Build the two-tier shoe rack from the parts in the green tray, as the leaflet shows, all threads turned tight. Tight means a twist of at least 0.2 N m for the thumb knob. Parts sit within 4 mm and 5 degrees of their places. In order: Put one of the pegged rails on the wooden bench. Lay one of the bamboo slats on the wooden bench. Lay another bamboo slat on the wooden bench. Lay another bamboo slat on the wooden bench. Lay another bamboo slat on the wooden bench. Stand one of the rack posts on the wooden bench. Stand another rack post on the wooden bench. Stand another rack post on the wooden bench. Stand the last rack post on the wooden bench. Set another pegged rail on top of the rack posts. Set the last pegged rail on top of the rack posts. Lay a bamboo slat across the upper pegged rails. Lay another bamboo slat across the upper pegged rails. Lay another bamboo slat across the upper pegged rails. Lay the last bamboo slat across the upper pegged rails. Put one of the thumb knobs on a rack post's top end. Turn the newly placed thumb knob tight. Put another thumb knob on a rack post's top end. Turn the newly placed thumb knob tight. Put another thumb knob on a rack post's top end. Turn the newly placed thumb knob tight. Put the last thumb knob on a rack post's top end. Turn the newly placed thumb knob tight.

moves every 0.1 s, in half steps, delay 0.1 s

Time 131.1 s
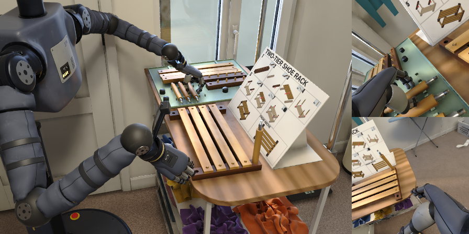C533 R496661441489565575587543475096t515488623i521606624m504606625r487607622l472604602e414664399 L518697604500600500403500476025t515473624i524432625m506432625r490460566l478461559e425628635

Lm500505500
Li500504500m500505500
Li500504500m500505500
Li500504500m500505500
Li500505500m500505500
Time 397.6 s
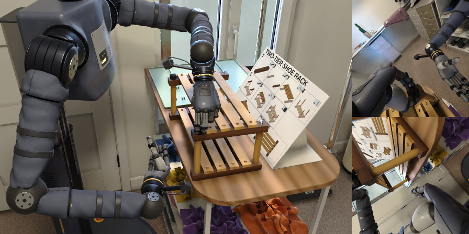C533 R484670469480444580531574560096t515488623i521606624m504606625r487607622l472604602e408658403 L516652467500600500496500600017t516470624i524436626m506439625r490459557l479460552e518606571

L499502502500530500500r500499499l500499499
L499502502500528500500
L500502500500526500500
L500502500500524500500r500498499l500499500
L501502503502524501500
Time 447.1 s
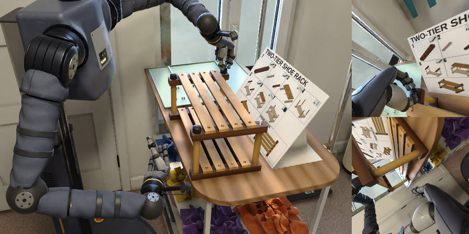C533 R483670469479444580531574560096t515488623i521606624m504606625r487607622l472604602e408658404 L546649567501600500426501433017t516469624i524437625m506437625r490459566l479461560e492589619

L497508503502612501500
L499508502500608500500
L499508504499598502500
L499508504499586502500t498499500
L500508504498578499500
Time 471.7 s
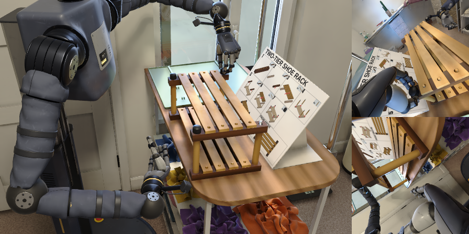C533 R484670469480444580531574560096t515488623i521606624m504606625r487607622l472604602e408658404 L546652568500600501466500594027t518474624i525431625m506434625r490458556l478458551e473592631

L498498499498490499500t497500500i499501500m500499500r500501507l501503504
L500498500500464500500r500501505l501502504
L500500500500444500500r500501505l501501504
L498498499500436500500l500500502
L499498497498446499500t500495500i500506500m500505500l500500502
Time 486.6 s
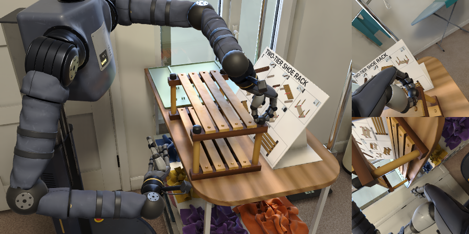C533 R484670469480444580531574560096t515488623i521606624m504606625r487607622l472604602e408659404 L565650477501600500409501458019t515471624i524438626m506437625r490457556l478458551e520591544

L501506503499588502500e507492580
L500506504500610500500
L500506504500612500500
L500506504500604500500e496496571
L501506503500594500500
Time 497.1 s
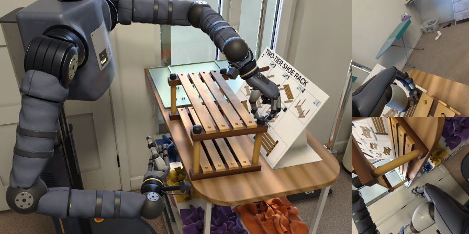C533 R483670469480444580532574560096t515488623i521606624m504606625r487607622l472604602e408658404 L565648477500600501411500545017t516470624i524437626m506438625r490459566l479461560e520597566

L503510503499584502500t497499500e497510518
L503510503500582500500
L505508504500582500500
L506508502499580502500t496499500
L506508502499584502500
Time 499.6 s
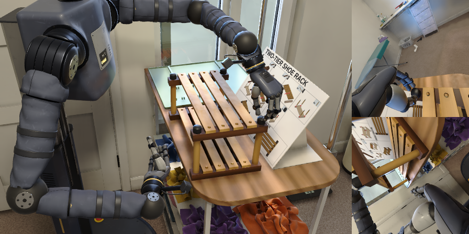C533 R484670469480444580531574560096t515488623i521606624m504606625r487607622l472604602e408658404 L565648478501600501427500569017t515469624i524437626m506437626r490459566l479461560e520595570

L499500497500400500500
L500500496500398500500e505500416
L501502496502396501500
L501500498502394501500e494502396
L498502499502394501500
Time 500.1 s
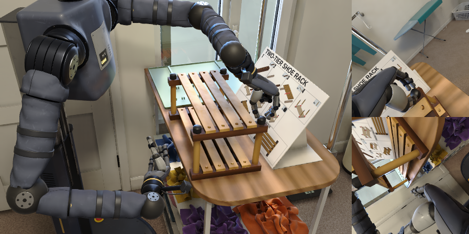C533 R484670469480444580531574560096t515488623i521606624m504606625r487607622l472604602e408658404 L565647477501600499401500484017t515469624i524437626m506437626r490459566l479461560e521596553

L498504499502412501500
L496512500502452501500
L497514501502500501500
L499510504501554503500e512496552
L499510504501592503500
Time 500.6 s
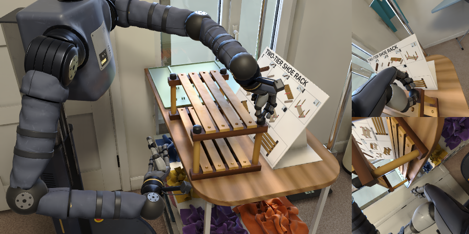C533 R484670469480444580531574560096t515488623i521606624m504606625r487607622l472604602e408658404 L565649477502600500425501434017t515469624i524437626m506438625r490459566l479461560e518598536

L499510504501606503500t499500501
L499508504501610503500
L499508504501610503500m500499501
L500510504499606502500
L500510504499600502500t498500500m500498500
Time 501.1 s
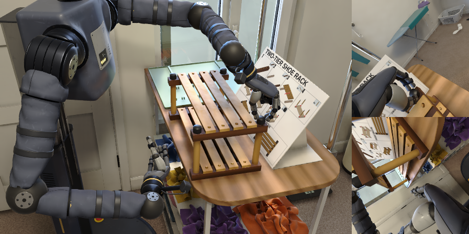C533 R483670469479444580532574560096t515488623i521606624m504606625r487607622l472604602e408658404 L565648477501600501402501520017t516469625i524437626m506438625r490459566l479461560e520597561

L502510505499594502500e493504545
L503510503499588502500t497500500e496502526
L504508501499582502500m500499501
L506508502499580502500
L506508502497582501500
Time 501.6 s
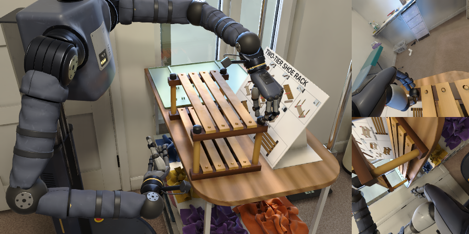C533 R483670469479444580532574560096t515488623i521606624m504606625r487607622l472604602e408659404 L565649477500600501449499586017t516469625i524437626m506436625r490459566l479461560e519598570

L506508502498584499500
L506508502498586499500t496501500m500501500
L506508502499590502500m500502500
L504506500499580502500
L503496499500546500500i500502499
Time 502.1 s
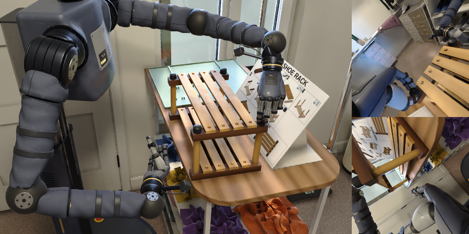C533 R483670469479444580532574560096t515488623i521606624m504606625r487607622l472604602e408658404 L565649478501600501524499597017t516468625i524436626m506435626r490459566l479461560e520602556

L502490501500516500500m500502499
Lt498500499i499502499
Lt501500500i499500500
Lt502500500i500499500
hold
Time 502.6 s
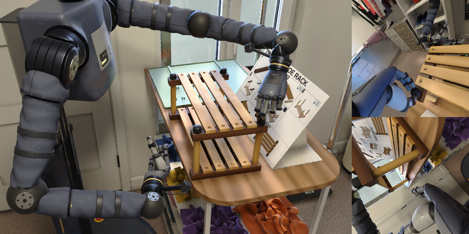C533 R484670469480444580531574560096t515488623i521606624m504606625r487607622l472604602e408659404 L566648478501600501543499590017t512470624i523438625m506438625r490459566l479461560e520601548

Lt502499500
hold
L499500502500472500500e504498540
L499500502500434500500
L499500504498414499500
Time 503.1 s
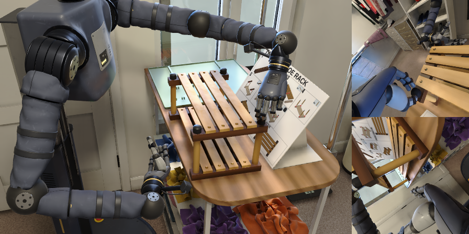C533 R484670469480444580531574560096t515488623i521606624m504606625r487607622l472604602e408658404 L566648477500600501536499593016t515469624i524437625m506438625r490459566l479461560e520600551

L497500501498414499500m500499500
L498498499498418499500
L499500497498420499500
L497502497498422499500e498492521
L498500499498422499500e499508504
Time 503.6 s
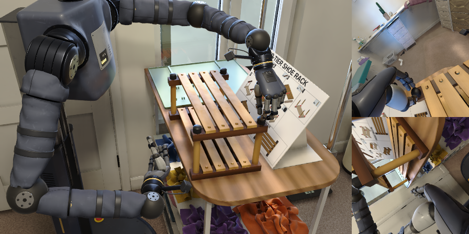C533 R484670469479444580531574560096t515488623i521606624m504606625r487607622l472604602e408658404 L565648478500600501461499592017t515469624i524437625m506437625r490459566l479461560e519598570

L500500500500416500500
L500500500500410500500
L499500497500404500500
L500500496500396500500
L501500496500390500500e505500405
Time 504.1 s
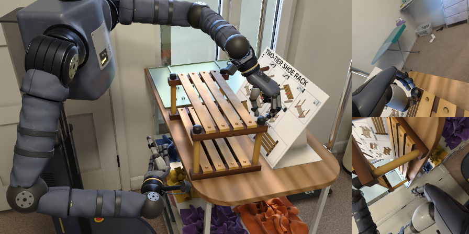C533 R484670469479444580531574560096t515488623i521606624m504606625r487607622l472604602e408658404 L565648478500600500407500537017t515469624i524437625m506437625r490459566l479461560e520599565

L501502498503386499500
L500500500503386499500e491500387
L498502499502386501500e483486384
L498502499502400501500e479476395
L498506499502442501500
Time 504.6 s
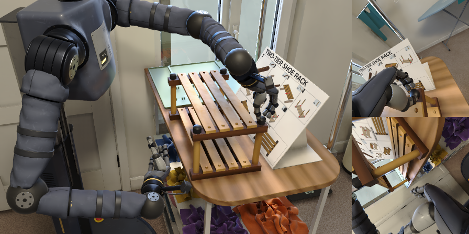C533 R484670469479444580531574560096t515488623i521606624m504606625r487607622l472604602e408658404 L566648477501600499420500439017t515469624i524437625m506437625r490459566l479461560e519598539

L497512501501494503500
L499510504501550503500m500501500
L499508504501590503500
L500508504501606503500t499500500e519492604
L499508504499608502500e512488610
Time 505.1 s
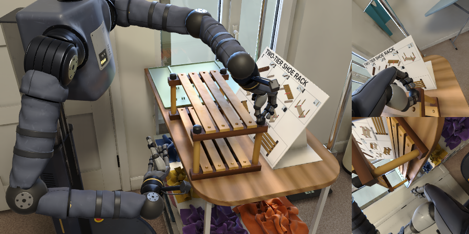C533 R483670469479444580532574560096t515488623i521606624m504606625r487607622l472604602e408658404 L565649477501600500415501447017t516469624i524437625m506437625r490459566l479461560e519597541

L499508504499608502500m500500501e505494601
L499508504502610501500t498499500e498502592
L499510504500610500500e494504580
L500510504499606502500t497499499m501499501e493492566
L502508505499594502500e495496541
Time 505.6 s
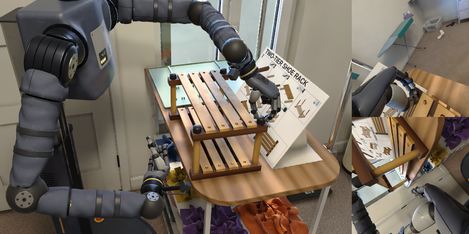C533 R483670469479444580532574560096t515488623i521606624m504606625r487607622l472604602e408658404 L565649477501600501409500542017t516470625i524437625m506438625r490459566l479461560e520594565

L503508503499584502500e496508522
L504508501499578502500t497498500m500499501
L502508501500578500500
L501508503500578500500m500499501
L504508501499582502500t497499500m500499501
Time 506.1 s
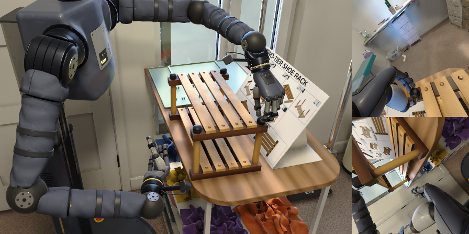C533 R483670469479444580532574560096t515488623i521606624m504606625r487607622l472604602e408658404 L565649477501600501465499594017t515469624i524437625m507437625r490459566l479461560e520596569

L504508501499590502500
L504504501497580501500
L502496501497546501500i500501500
L500490500m500499500
hold
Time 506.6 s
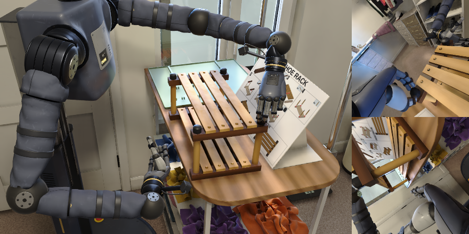C533 R484670469480444580531574560096t515488623i521606624m504606625r487607622l472604602e408658404 L566649477500600500529500596018t513469624i524436625m507437626r490459566l479461560e520601555

Lt502500500m500500499
Lm500501499
hold
hold
L500500500500464500500
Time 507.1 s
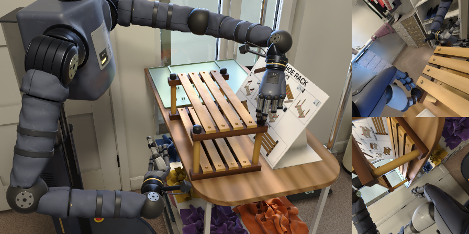C533 R484670469480444580531574560096t515488623i521606624m504606625r487607622l472604602e408658404 L565648478500600500530500595016t514469624i524437625m507437625r490459566l479461560e520600555

L499500502500426500500e500486575
L498500506500414500500
L499498504500418500500
L498500499498422499500
L497502497498424499500e499476519
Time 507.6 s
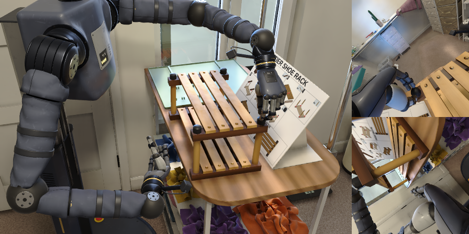C533 R484670469479444580531574560096t515488623i521606624m504606625r487607622l472604602e408658404 L565648478500600501474499597016t514469624i524437625m507437625r490459566l479461560e520596568

L497502497500424500500e499506504
L500500500500422500500e501522487
L502500501500414500500
L501500498500402500500
L500500496501392498500
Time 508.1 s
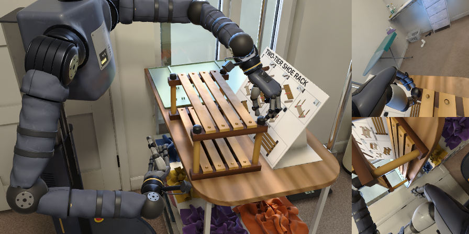C533 R484670469480444580531574560096t515488623i521606624m504606625r487607622l472604602e408658404 L565648478500600500416500555016t514469624i524437625m507437625r490459566l479461560e520596568

L500500496501388498500e504500407
L501500498500386500500
L500500500502386501500
L497502501504388501500e482500383
L498502499502390501500e474488380
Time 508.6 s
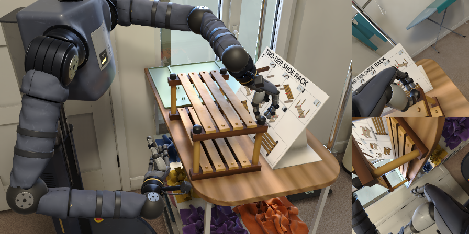C533 R484670469480444580531574560096t515488623i521606624m504606625r487607622l472604602e408658404 L566648477501600499410500457016t514469624i524437625m507437625r490459566l479461560e520597545

L498504499502410501500
L496510499502454501500
L497514501502508501500
L499510504499560502500e523498563
L500508504499594502500t500501500e530490598
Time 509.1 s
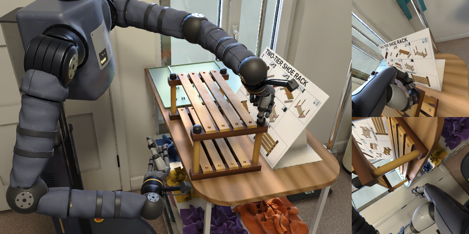C533 R483670469479444580531574560096t515488623i521606624m504606625r487607622l472604602e408658404 L565649477501600501446501416016t515469624i524437625m507437625r490459566l479461559e515597527

L500508504501608503500m500501501
L499508504501610503500
L499508504501610503500
L499508504500610500500t499499500
L499508504499610502500
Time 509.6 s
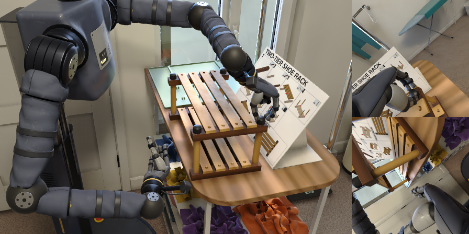C533 R483670469480444580532574560096t515488623i521606624m504606625r487607622l472604602e408658404 L565649477500600501400500493017t516470624i524437625m506438625r490459566l479461559e521595554

L500510504499604502500t498499500e494504571
L500510504500594500500t498499500m500499500e493502551
L500508504500588500500e495504535
L503508503499584502500t497498500
L505508504499580502500
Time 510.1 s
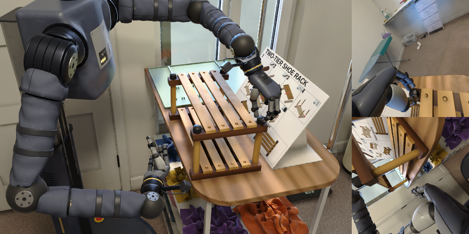C533 R483670469479444580532574560096t515488623i521606624m504606625r487607622l472604602e408658404 L565649477501600501433500574017t516470624i524437625m506437625r490459566l479461559e520595570

L505508504498578499500m499500501
L505508504498582499500t496499500
L506508502500586500500
L504504501499570502500m500501500
L502494501497536501500t496500499
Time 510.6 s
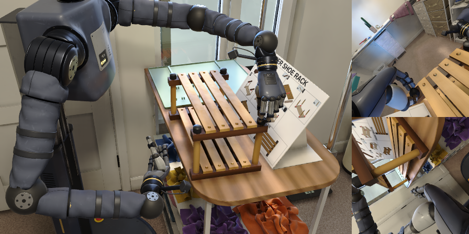C533 R483670469479444580532574560096t515488623i521606624m504606625r487607622l472604602e408659404 L565649478501600501501499600017t516469625i524437625m506436626r490459566l479461559e520601563

L504490501498510499500
Lm501501499
Lt501500500
Lt502501500
hold
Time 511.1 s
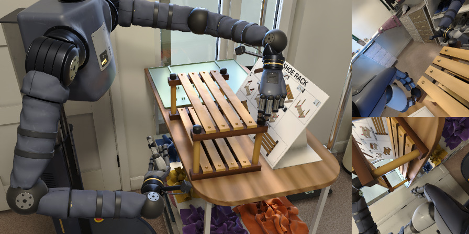C533 R484670469480444580531574560096t515488623i521606624m504606625r487607622l472604602e408659404 L566648478500600500516500599016t512469624i524437625m506437625r490459566l479461559e520601560

Lt502500500
L500500500500494500500
L499500502500464500500e499488534
L499500502500432500500
L497498501500420500500
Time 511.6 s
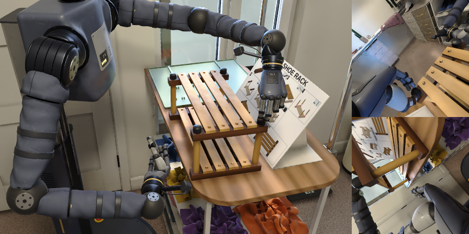C533 R484670469480444580531574560096t515488623i521606624m504606625r487607622l472604602e408658404 L566648477500600501505499600017t515469624i524437625m507437625r490459566l479461559e520600562

L496500500500422500500
L498500499498422499500e498488521
L499502497498420499500e498510506
L499500497500416500500
L501500498500408500500
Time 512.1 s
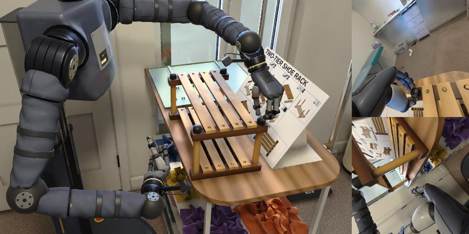C533 R484670469480444580531574560096t515488623i521606624m504606625r487607622l472604602e408658404 L565648478500600500437500578016t515469624i524437625m507437625r490459566l479461559e519597571

L501500498500402500500
L501500498500398500500
L501500498503396499500e504500413
L501502498503394499500
L499502497502394501500
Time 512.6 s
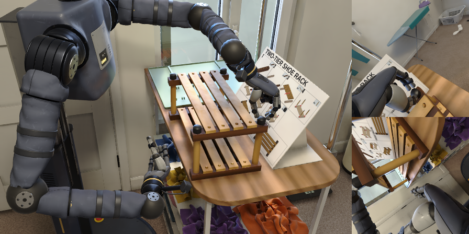C533 R484670469479444580531574560096t515488623i521606624m504606625r487607622l472604602e408658404 L565648477500600500400500500016t515469624i524437625m507437625r490459566l479461559e520597557

L498502499502396501500e485496395
L498502499502396501500e479484391
L498502499502418501500
L496510500502460501500
L499512504502514501500
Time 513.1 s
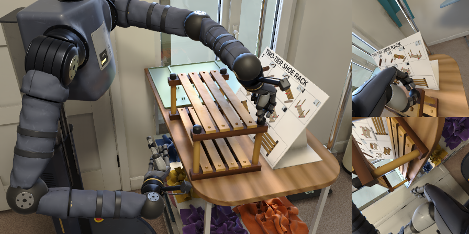C533 R484670469480444580531574560096t515488623i521606624m504606625r487607622l472604602e408658404 L566648477501600500439501421017t515469624i524437625m507437625r490459566l479461559e517597531

L500510504499566502500e520494568
L500508504499596502500e524486602
L499508504501606503500t499500501e518500608
L499508502501610503500e510508605
L499508502501610503500e503502607
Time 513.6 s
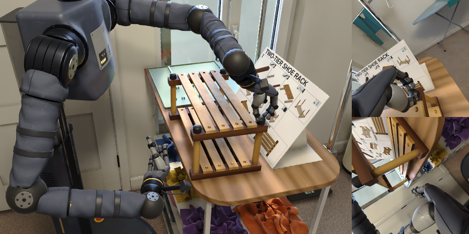C533 R483670469479444580532574560096t515488623i521606624m504606625r487607622l472604602e408658404 L565649477501600500406501465017t516470624i524437625m506438625r490459566l479461559e520596546

L500510504500608500500t498499500m500499501e498502592
L500510506500606500500t497499500e494502581
L500510504499602502500
L502510505499592502500m499499501
L503510503500584500500
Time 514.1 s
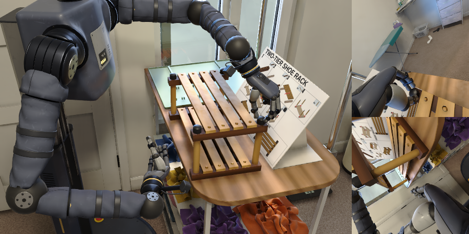C533 R483670469479444580532574560096t515488623i521606624m504606625r487607622l472604602e408658404 L565649477500600501418500558017t516469625i524437625m506437625r490459566l479461559e520595568

L505510504500580500500t496500499
L505508504500578500500
L506508502497578501500m501501500
L506508502497584501500
L504506501500588500500
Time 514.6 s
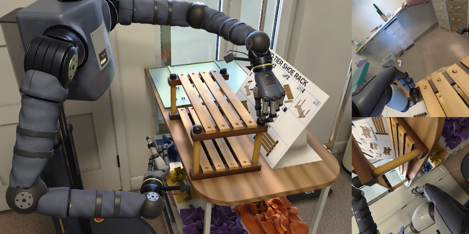C533 R483670469479444580532574560096t515488623i521606624m504606625r487607622l472604602e408658404 L565649478500600501478499598018t515470624i524437625m506436626r490459566l479461559e519600568

L504502501500570500500m500502499
L502494501497536501500t497499500
L502490501498512499500
hold
L499496502t502500500
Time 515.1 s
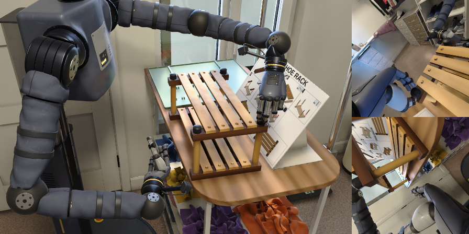C533 R484670469480444580531574560096t515488623i521606624m504606625r487607622l472604602e408658404 L566648478500600500525500597017t512469624i524437625m506438625r490459566l479461559e520602556

Lt503500500m500499500
hold
L500500500500480500500e501492524
L499500502500444500500
L499500504500420500500
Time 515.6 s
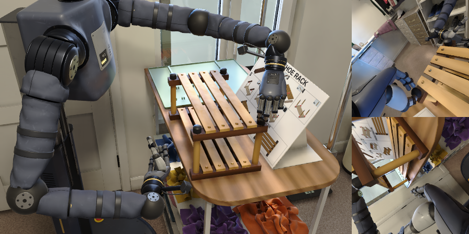C533 R484670469480444580531574560096t515488623i521606624m504606625r487607622l472604602e408658404 L566648477501600500520500598017t515469624i524437625m506437625r490459566l479461559e520601558

L497498503498418499500
L496498499498422499500
L497502497500422500500e498482521
L500502496500420500500e499504504
L501500498500416500500
